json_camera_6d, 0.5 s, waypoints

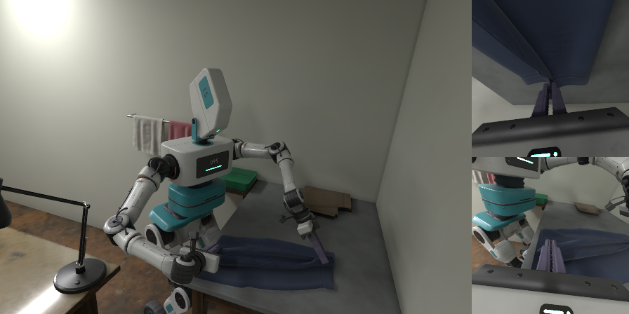R -76 337 1054, 28 6 96, 94 16 -29, 3. L 337 387 1084, 46 89 -1, 35 -17 92, 9. Base. Camera 751, 6 -94 -32
{"right": {"position": [-0.076, 0.337, 1.054], "rotation": [0.173, -0.985, 0.011, 0.944, 0.162, -0.286], "gripper": 0.003}, "left": {"position": [0.337, 0.387, 1.084], "rotation": [-0.819, 0.422, 0.387, 0.347, -0.172, 0.922], "gripper": 0.009}, "base": [0.000, 0.000, 0.000]}

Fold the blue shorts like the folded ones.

{"right": {"position": [-0.084, 0.349, 1.035], "rotation": [0.177, -0.984, 0.026, 0.945, 0.163, -0.283], "gripper": 0.050}, "left": {"position": [0.328, 0.400, 1.061], "rotation": [-0.818, 0.424, 0.388, 0.347, -0.173, 0.922], "gripper": 0.056}, "base": [0.000, 0.000, -0.001]}
